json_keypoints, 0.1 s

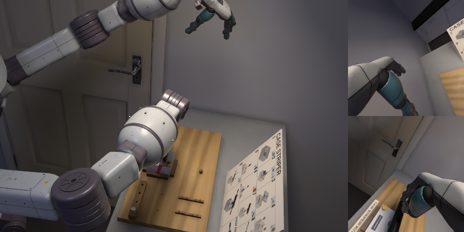R 785 22 164, 1 3 -100, 32 95 3, 5, tips 20 45 153, 34 69 155, 9 71 154. L 939 194 477, -16 34 -93, -99 -4 16, 119, tips 21 14 152, 30 -130 154, 6 -130 154. Base. Camera 548 -1090 1157, 17 76 -63, 98 -17 6
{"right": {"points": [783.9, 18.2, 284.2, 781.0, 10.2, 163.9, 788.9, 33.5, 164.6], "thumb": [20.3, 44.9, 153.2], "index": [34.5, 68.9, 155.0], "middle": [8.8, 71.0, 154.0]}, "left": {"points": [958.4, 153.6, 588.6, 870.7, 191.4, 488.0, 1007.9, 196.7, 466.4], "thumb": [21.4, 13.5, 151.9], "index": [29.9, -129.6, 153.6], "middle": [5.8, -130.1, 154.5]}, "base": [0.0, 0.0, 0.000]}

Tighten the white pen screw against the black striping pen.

{"right": {"points": [780.7, 18.3, 282.9, 778.2, 14.5, 162.6, 789.8, 30.8, 163.5], "thumb": [23.0, 53.6, 150.8], "index": [33.0, 63.0, 153.0], "middle": [8.4, 67.1, 152.5]}, "left": {"points": [958.6, 154.4, 588.5, 870.9, 192.1, 487.9, 1008.1, 197.4, 466.3]}}
